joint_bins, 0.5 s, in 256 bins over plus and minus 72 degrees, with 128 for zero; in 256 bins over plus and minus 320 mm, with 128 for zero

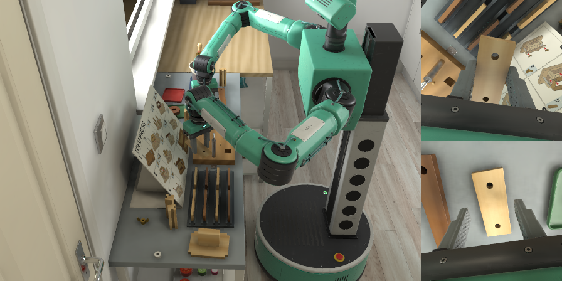R joints 93 44 -106 109 -93 76 -38, 545 -194 41, 0 0 -100, 97 23 0, 60. L joints 100 58 -92 112 97 -94 1, 535 295 190, 1 0 -100, 79 61 1, 41. Torso joints 573. Base. Camera 438 1539 1219, 4 -78 -63, -100 -4 -1

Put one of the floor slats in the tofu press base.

128 128 128 128 128 128 128 139 127 99 130 130 130 131 120 76 128 128 128 128
